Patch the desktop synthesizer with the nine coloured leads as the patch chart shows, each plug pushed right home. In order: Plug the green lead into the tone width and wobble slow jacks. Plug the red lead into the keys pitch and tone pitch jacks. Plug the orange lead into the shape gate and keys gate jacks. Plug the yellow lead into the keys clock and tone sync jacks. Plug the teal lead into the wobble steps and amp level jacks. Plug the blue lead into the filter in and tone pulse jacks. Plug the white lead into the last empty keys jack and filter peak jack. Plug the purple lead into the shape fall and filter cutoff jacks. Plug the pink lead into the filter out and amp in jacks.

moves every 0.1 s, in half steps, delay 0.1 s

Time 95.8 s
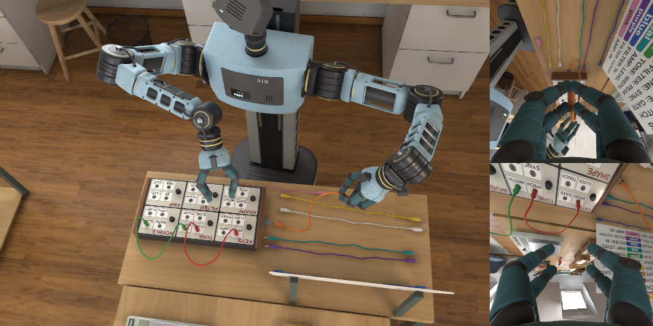C561 R465784383511574434598500517046t519469631i519531631m481531632r481469631e394735460 L547775376447584506487499401000t518504631i519494632m481491631r481509631e604762436

R562500503499450499500 L396404516504500522500
R562500503499452499500 L404398516504500520500
R562498503499452499500e509522476 L418392512502500518500
R562500503500452500500e511522473 L441384511
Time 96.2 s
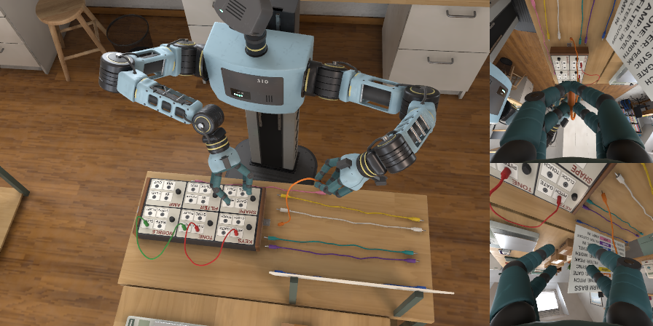C561 R476784383529575440590500544046t519469631i519531631m481531632r481469631e394738457 L531759378438578508487500401000t518504631i519494632m481491631r481509631e599755432

R564504504500452500500e515526468 L462380509502500510500
R562520503499452499500e514536464 L479386508
R561540504500452497500e515546460 L487398505
R557570503500454497500e516558455 L493418505
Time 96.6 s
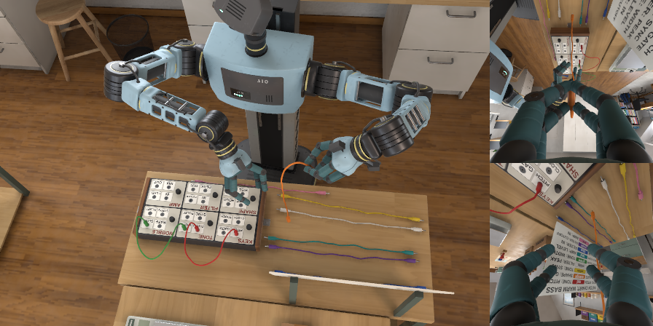C561 R487786383544575450575500566046t519469631i519531631m481531632r481469631e397742452 L525740379434575509487500401000t518504631i519494632m481491631r481509631e591746428

R557594503499456499500e520566454 L494438503
R552604502499460499500e522570455 L497462503
R548602503499464499500
R537586504499472499500
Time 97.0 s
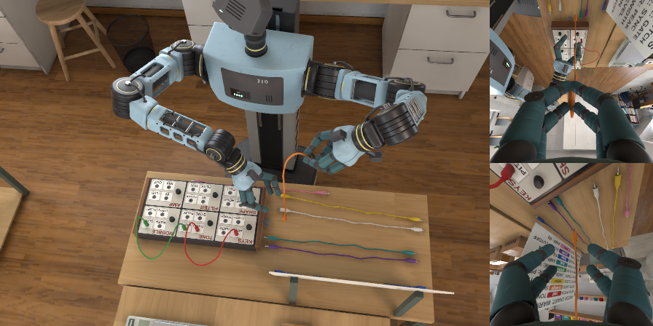C561 R497802384556575464554500584046t519469631i519531631m481531632r481469631e401754443 L525730378434574509487500401000t518504631i519494632m481491631r481509631e585740426

R529568504500478500500
R516542504
hold
hold
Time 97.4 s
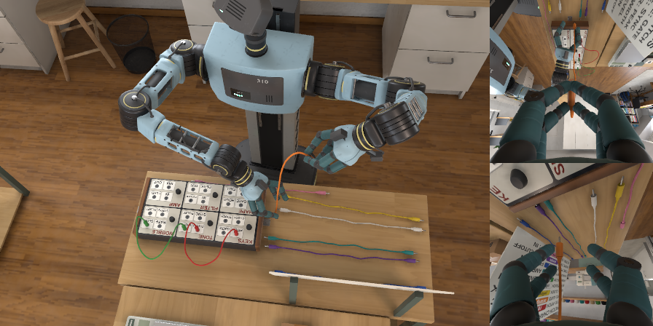C561 R501811384559575470546500589046t519469631i519531631m481531632r481469631e403761440 L525730378434574509487500401000t518504631i519494632m481491631r481509631e585740426

hold
hold
hold
hold
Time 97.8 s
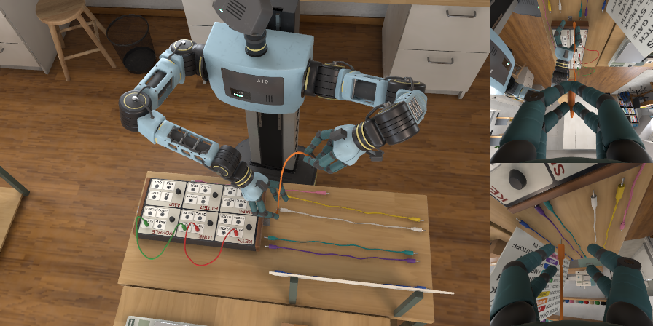C561 R501811384559575470546500589046t519469631i519531631m481531632r481469631e403761440 L525730378434574509487500401000t518504631i519494632m481491631r481509631e585740426

L499498504
L499498507
hold
hold
